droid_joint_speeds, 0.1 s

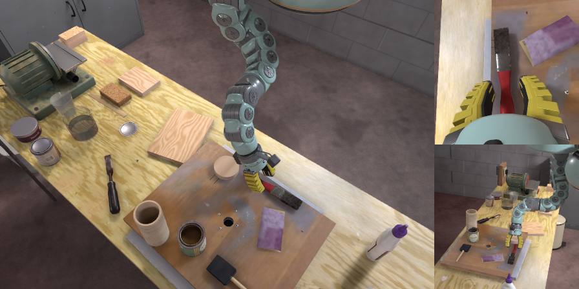R joints -47 -4 -26 27 -20 -30 90, 268 319 88, -27 42 -86, 83 55 0, 43. Torso joints 821. Camera 571 688 872, -23 -55 -80, -92 40 -1

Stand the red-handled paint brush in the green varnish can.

[0.19, -0.01, 0.06, -0.08, 0.12, 0.08, -0.06, 0.52, 0.000]
